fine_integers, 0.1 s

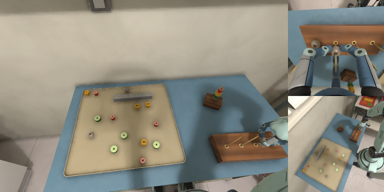R 185 -340 913, 0 1 -100, 55 84 0, 25, tips 0 -20 146, 17 9 147, -18 10 147. Base. Camera 50 201 1469, 61 -7 -79, -11 -99 0
18467,-34007,91260,-8989,-30041,-75,2454,0,-2045,14633,1737,947,14676,-1800,996,14651,0,0,0

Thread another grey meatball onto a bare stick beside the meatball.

18370,-34001,88860,-8993,-30078,-20,954,0,-1945,14633,1637,847,14676,-1700,896,14651,-9,-21,0
